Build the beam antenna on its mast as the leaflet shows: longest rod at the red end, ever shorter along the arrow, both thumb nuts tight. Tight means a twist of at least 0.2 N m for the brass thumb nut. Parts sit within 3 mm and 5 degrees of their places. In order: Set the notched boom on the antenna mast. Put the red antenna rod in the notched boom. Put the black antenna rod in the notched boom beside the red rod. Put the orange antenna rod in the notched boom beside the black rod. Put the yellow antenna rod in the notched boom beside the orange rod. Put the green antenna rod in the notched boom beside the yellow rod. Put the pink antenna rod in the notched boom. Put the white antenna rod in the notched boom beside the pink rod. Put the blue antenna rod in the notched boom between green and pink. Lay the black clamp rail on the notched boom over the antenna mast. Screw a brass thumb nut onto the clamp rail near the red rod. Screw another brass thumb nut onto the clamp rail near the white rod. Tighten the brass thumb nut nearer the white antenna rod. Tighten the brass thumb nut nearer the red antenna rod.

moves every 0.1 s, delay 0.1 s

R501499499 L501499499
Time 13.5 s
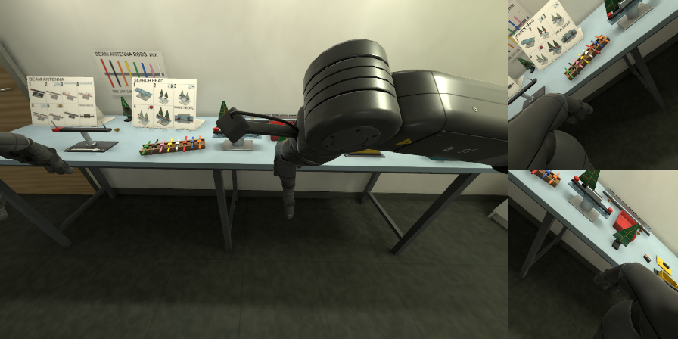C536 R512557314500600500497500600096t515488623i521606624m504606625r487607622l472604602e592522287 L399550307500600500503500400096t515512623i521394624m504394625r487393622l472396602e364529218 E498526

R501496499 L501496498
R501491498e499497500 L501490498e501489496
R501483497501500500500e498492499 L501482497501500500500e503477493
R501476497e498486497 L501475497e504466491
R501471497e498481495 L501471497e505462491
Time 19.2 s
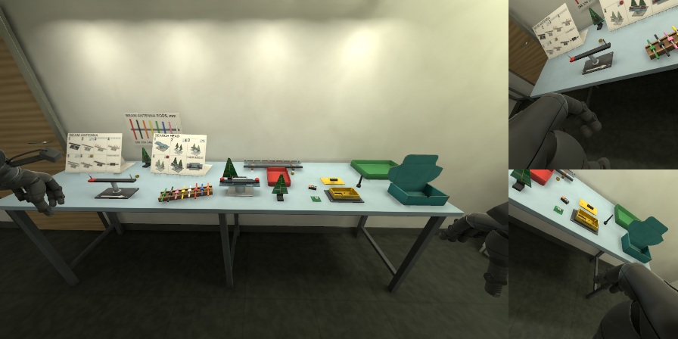C527 R606577304499600500531500595096t515488623i521606624m504606625r487607622l472604602e633560217 L355576345500600500552500415035t515478624i524428625m506428625r490460566l479461560e369523245 E498526

R529504491500503500500e494504480
R523504493500503500500e495503485
R518502495e496503489
R511501498e498501494
R505500499e499500497
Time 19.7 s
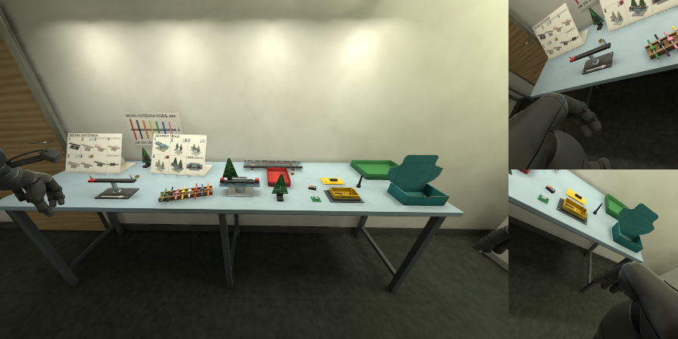C527 R619579299499600501536500593096t515488623i521606624m504606625r487607622l472604602e630563207 L355576345500600500552500415035t515478624i524428625m506428625r490460566l479461560e369523245 E498526

Re499501500
hold
hold
hold
hold
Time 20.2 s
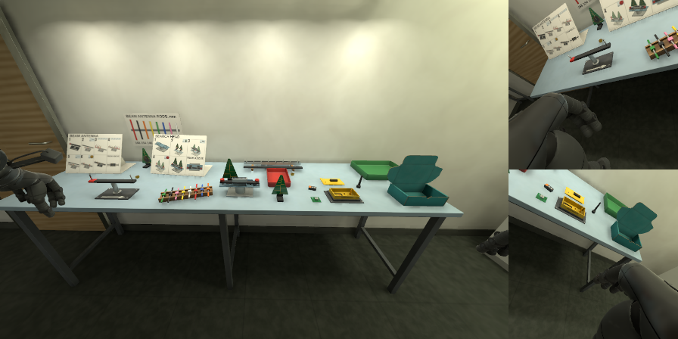C527 R621580299499600501536500593096t515488623i521606624m504606625r487607622l472604602e630564207 L355576345500600500552500415035t515478624i524428625m506428625r490460566l479461560e369523246 E498526

hold
R500499502 L500499502
hold
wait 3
L500500501 E513507
E540521
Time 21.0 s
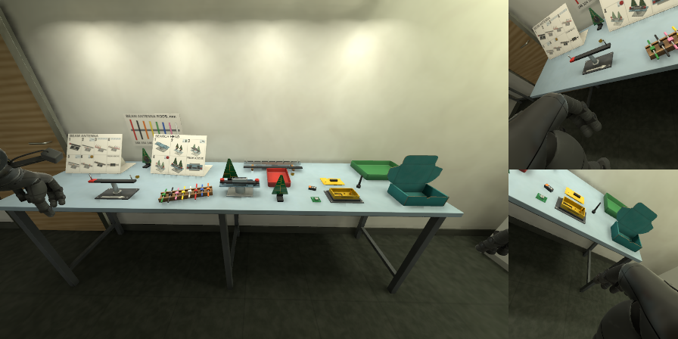C527 R620580299499600501536500593096t515488623i521606624m504606625r487607622l472604602e630564207 L355576345500600500552500415035t515478624i524428625m506428625r490460566l479461560e369523246 E498526

E576540
E607557
E627567
E629568
E614560
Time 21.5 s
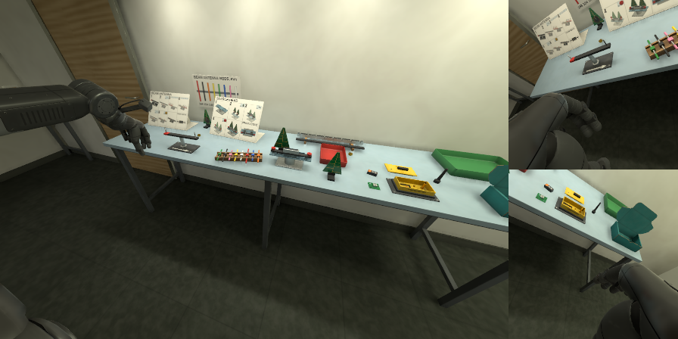C538 R639575250500600501568500573096t515488623i521606624m504606625r487607622l472604602e614559161 L409572391500600500517500401035t515478624i524428625m506428625r490460566l479461560e385518293 E520537

E583544
R501500501
hold
hold
hold
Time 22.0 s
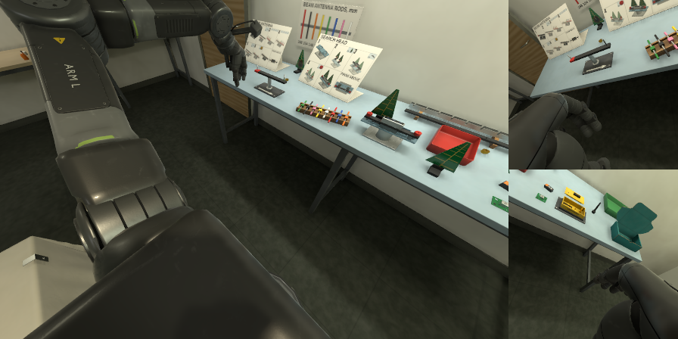C551 R636571193500600501592500539096t515488623i521606624m504606625r487607622l472604602e576555122 L484567416500600500475500403035t515478624i524428625m506428625r490460566l479461560e422514336 E544550

hold
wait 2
B501500499
B506500495
B513500489
B522500482
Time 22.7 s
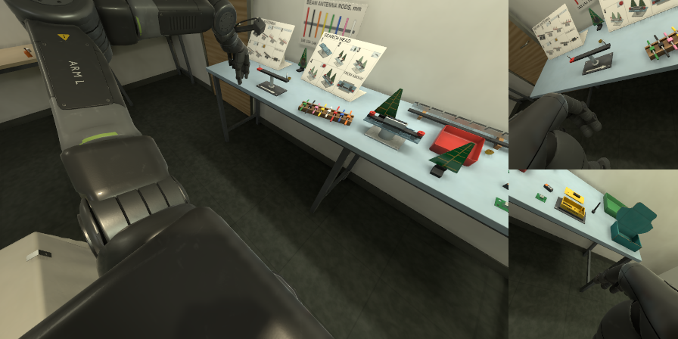C551 R635570192500600501592499538096t515488623i521606624m504606625r487607622l472604602e576554122 L485567416500600501474501403035t515478624i524428625m506428625r490460566l479461560e423514337 E545550

B529500476
B536499470
B543499464
B549499459
B554498454
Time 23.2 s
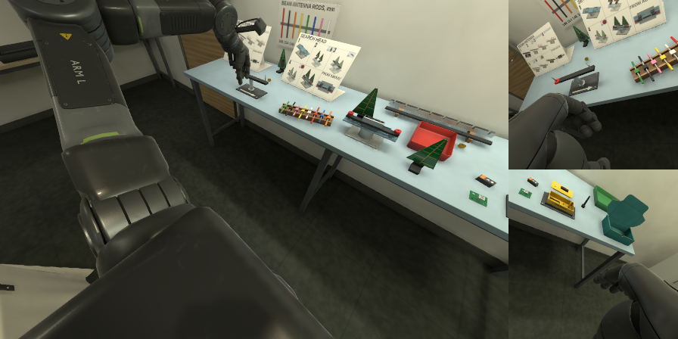C551 R636571193500600501592500539096t515488623i521606624m504606625r487607622l472604602e576554122 L486567416500600500474500403035t515478624i524428625m506428625r490460566l479461560e424513337 E545550

B560498449
B563498446
B568497442
B571496440
B572497439
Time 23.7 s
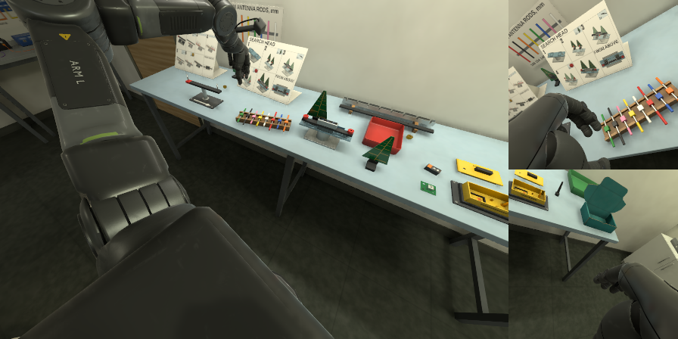C551 R636570192500600501592499538096t515488623i521606624m504606625r487607622l472604602e576554121 L485567416500600500474500403035t515478624i524428625m506428625r490460566l479461560e424514337 E545550

B574497437
B574496437
B573496438
B572497439
B571497440
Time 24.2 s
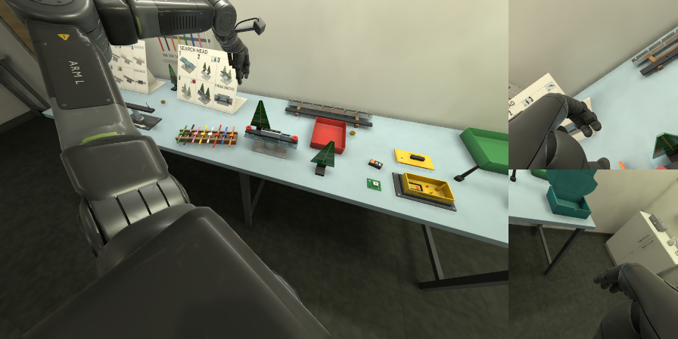C551 R635570192500600501592500538096t515488623i521606624m504606625r487607622l472604602e575554120 L485567416500600500474500403035t515478624i524428625m506428625r490460566l479461560e423514336 E545550

B567497444
B563497447
B558498450
B554498453
B548499459
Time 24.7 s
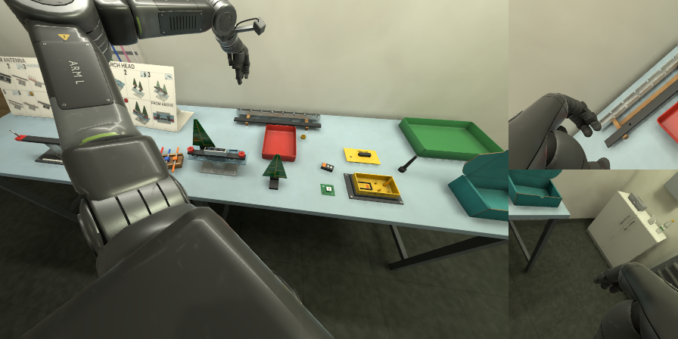C551 R635570192500600501592500538096t515488623i521606624m504606625r487607622l472604602e575554121 L485567416500600500474500403035t515478624i524428625m506428625r490460566l479461560e422514336 E545550

B542499465
B536499470
B528500476
B521500482
B513500489
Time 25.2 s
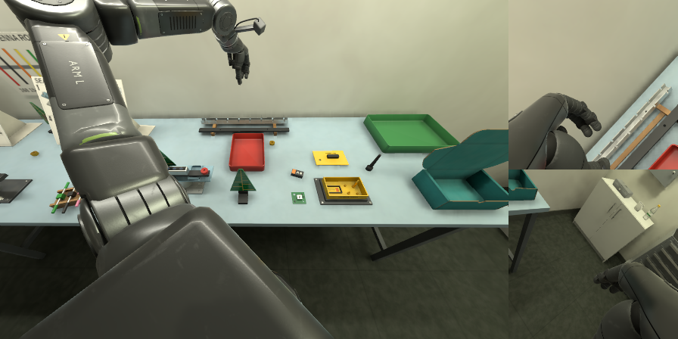C551 R635571192500600501592500538096t515488623i521606624m504606625r487607622l472604602e574554120 L485567416500600500474500403035t515478624i524428625m506428625r490460566l479461560e422513336 E545550

hold
hold
hold
L498507503500499500500
L498518510500497500500
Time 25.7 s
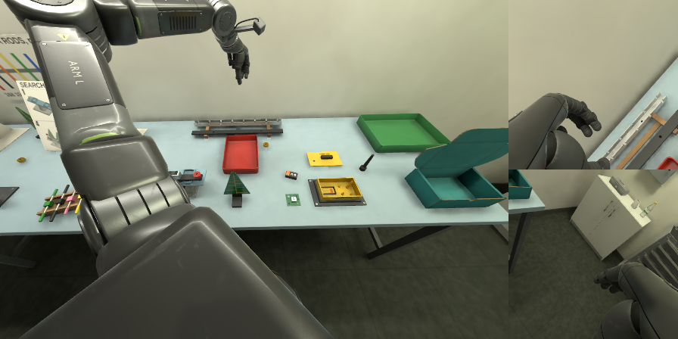C551 R635570192500600501592499538096t515488623i521606624m504606625r487607622l472604602e575554121 L485567416500600500474500403035t515478624i524428625m506428625r490460566l479461560e423514337 E545550

L496531516500495500500
L494538519500494500500
L491545522500493500500
L490550524500493500500
L489554526500492500500
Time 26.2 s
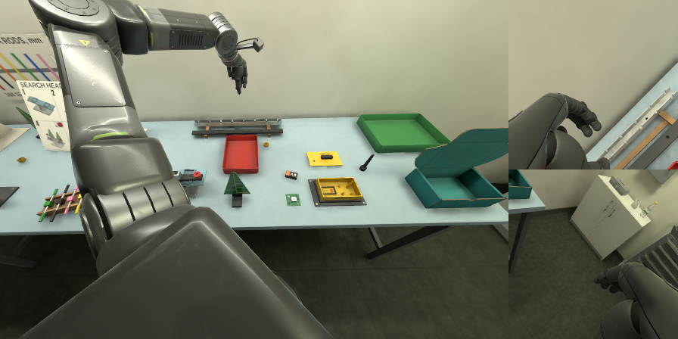C551 R635571192500600501592500538096t515488623i521606624m504606625r487607622l472604602e575554121 L482581422500600500482500402035t515478624i524428625m506428625r490460566l479461560e426517341 E545550

L490555526500492500500
L491553526501492500500
L491550524501492500500
L492545522501493500500
L493540519501493500500
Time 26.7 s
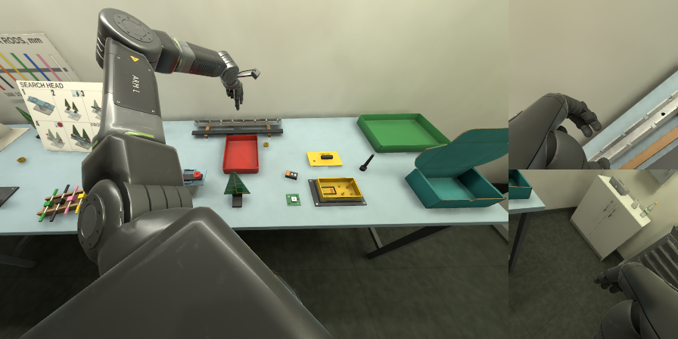C551 R635571192500600501592500538096t515488623i521606624m504606625r487607622l472604602e575554121 L477606434500600500494500400035t515478624i524428625m506428625r490460566l479461560e437527349 E545550

L495534515501495500500
L496530510500497500500e526513508
L499522505e531501505
L501515501e540491503
L500507500501499500500e534490501
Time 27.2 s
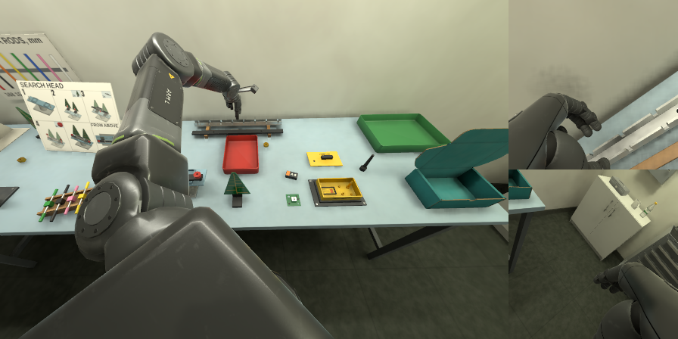C551 R635571192500600501592500538096t515488623i521606624m504606625r487607622l472604602e575554121 L475623440500600499501499400035t515478624i524428625m506428625r490460566l479461560e449535353 E545550

Le521493500
hold
hold
hold
L499502499
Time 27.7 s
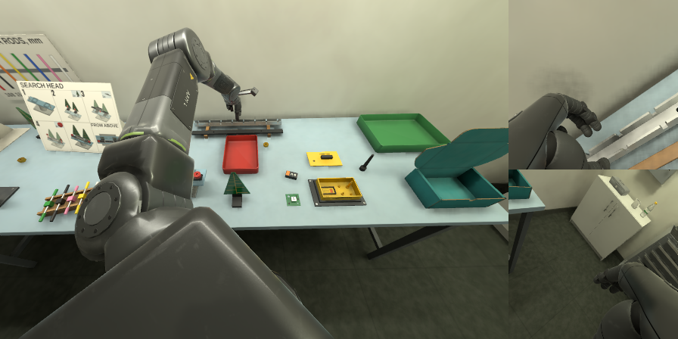C551 R635571192500600501592500538096t515488623i521606624m504606625r487607622l472604602e575554121 L475624440500600500502500400035t515478624i524428625m506428625r490460566l479461560e457532353 E545550

hold
L500502499
hold
hold
hold
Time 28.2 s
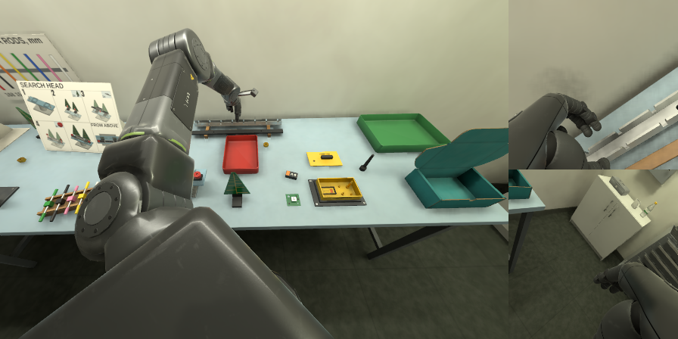C551 R635571192500600501592500538096t515488623i521606624m504606625r487607622l472604602e575554121 L475625440500600500502500400035t515478624i524428625m506428625r490460566l479461560e458532353 E545550

hold
hold
hold
L501499500
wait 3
R500500500 L500500500e497501500
R500505500e489481495 L500506500e486509500
R501513500e479464492 L500514500e477521501
R500519500e475455495 L500520500e473530501
R499517501e477459501 L499518501e476528501
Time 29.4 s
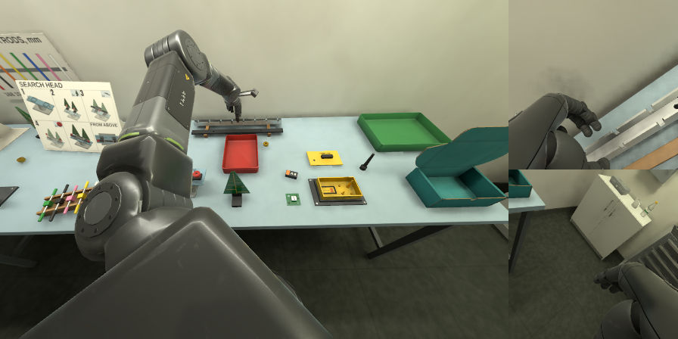C551 R635571192500600501592500538096t515488623i521606624m504606625r487607622l472604602e571547119 L474626439500600500502500400035t515478624i524428625m506428625r490460566l479461560e453534354 E545550

R499510501e480462505 Le483519500
Re487472505
hold
hold
hold
